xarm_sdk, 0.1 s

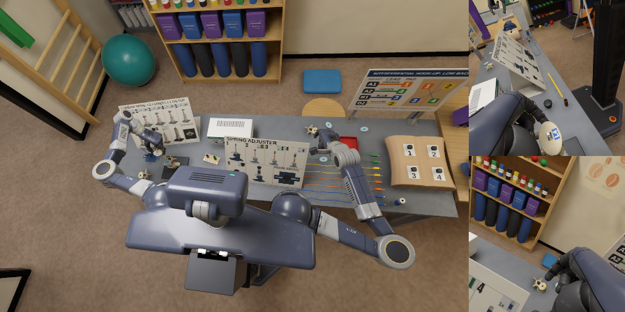R 424 -328 346, 17 26 -95, 98 0 17, 30, tips 15 16 125, 15 78 125, 6 43 74, -10 40 66, -22 39 59. L 380 441 256, -37 0 -93, 1 100 0, 29, tips 14 -16 124, 14 -75 125, 6 -45 63, -10 -43 55, -22 -42 51. Base. Camera -59 -151 1305, 38 17 -91, 11 -99 -14
right.set_servo_cartesian([423.6, -327.7, 345.9, 169.7, -14.6, 92.6])
right.set_gripper_position(265)
right.move_thumb(15.4, 15.5, 124.7)
right.move_index(14.9, 77.6, 125.4)
right.move_middle(5.9, 43.4, 74.2)
right.move_ring(-9.9, 40.5, 65.5)
right.move_little(-21.6, 39.2, 59.5)
left.set_servo_cartesian([379.9, 440.9, 256.4, 180.0, -21.5, 179.5])
left.set_gripper_position(253)
left.move_thumb(13.9, -16.2, 124.3)
left.move_index(14.3, -74.7, 125.1)
left.move_middle(6.2, -44.7, 62.6)
left.move_ring(-10.0, -42.8, 55.5)
left.move_little(-22.1, -42.1, 50.7)
base.move(0.0, 0.0, 0.0)

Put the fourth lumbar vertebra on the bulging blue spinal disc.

right.set_servo_cartesian([423.6, -327.8, 346.0, 169.7, -14.7, 92.6])
right.set_gripper_position(263)
right.move_thumb(15.1, 15.0, 124.7)
right.move_index(14.6, 77.5, 125.4)
right.move_middle(5.9, 44.0, 73.9)
right.move_ring(-10.2, 40.4, 65.2)
right.move_little(-21.4, 39.2, 59.5)
left.set_servo_cartesian([379.8, 440.8, 228.5, 180.2, -21.8, 179.4])
left.set_gripper_position(116)
left.move_thumb(15.3, -34.2, 121.3)
left.move_index(17.4, -57.2, 121.4)
left.move_ring(-10.2, -42.6, 55.6)
left.move_little(-21.7, -42.1, 50.7)
base.move(0.0, -0.2, 0.0)
